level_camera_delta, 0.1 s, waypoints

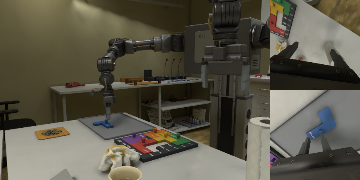R -154 309 1219, 0 100 0, -22 0 98, 34. L 270 81 684, 0 100 0, 70 0 -71, 110. Camera 1122, 0 13 99, 100 2 0

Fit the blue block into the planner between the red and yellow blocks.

R485504521500499500500 L501500499
